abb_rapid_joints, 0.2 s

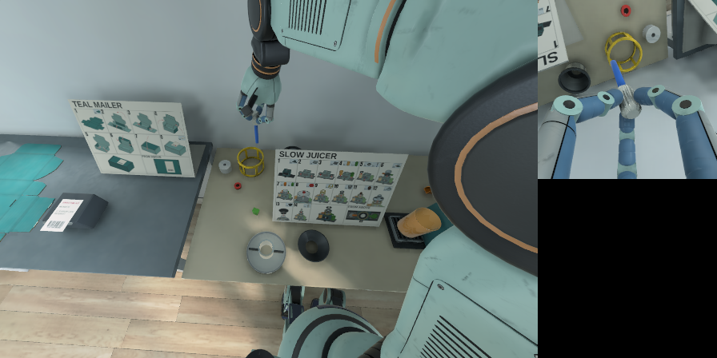R joints -38 15 78 -1 62 -17, 446 358 1127, 17 24 -96, 56 77 29, 17, tips 0 -14 146, 14 8 146, -16 9 146. Torso joints 228. Base. Camera 42 226 1462, 52 12 -85, 23 -97 0
MoveAbsJ [-37.9,15.5,78.2,-0.7,62.3,-17.1], vmax, fine, tool0;
g_MoveTo 16.6;
Set_thumb [0.0,-14.0,145.6];
Set_index [14.5,8.1,145.7];
Set_middle [-16.1,8.7,145.7];
Set_torso [228.2];
Set_base [0.0,0.0,0.0];

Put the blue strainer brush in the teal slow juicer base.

MoveAbsJ [-35.2,10.1,80.4,-0.6,65.8,-17.2], vmax, fine, tool0;
g_MoveTo 1.9;
Set_thumb [0.0,-3.5,140.1];
Set_index [-0.1,0.1,137.3];
Set_middle [-1.3,1.1,138.0];
Set_base [0.0,-0.1,0.0];
